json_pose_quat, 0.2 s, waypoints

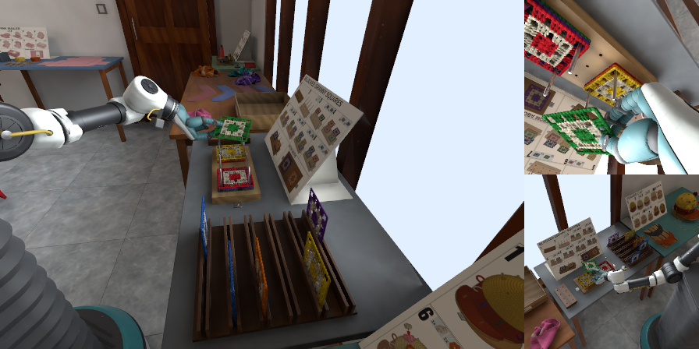R 612 -322 145, 66 -75 -5, 15 19 -97, 1, tips 15 38 124, 23 55 125, 6 54 125, -10 42 56, -22 42 51. Base. Camera -1 -700 445, 78 29 -56, 37 -93 3
{"arm": {"position": [0.612, -0.322, 0.145], "rotation": [0.320, -0.171, 0.702, -0.613], "gripper": 0.001, "thumb": [0.015, 0.038, 0.124], "index": [0.023, 0.055, 0.125], "middle": [0.006, 0.054, 0.125], "ring": [-0.010, 0.042, 0.056], "little": [-0.022, 0.042, 0.051]}, "base": [0.000, 0.000, 0.000]}

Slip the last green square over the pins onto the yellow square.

{"arm": {"position": [0.634, -0.298, 0.121], "rotation": [0.313, -0.304, 0.677, -0.593], "gripper": 0.000, "thumb": [0.016, 0.053, 0.118], "index": [0.022, 0.049, 0.123], "middle": [0.006, 0.046, 0.121], "ring": [-0.011, 0.042, 0.057], "little": [-0.021, 0.042, 0.051]}}
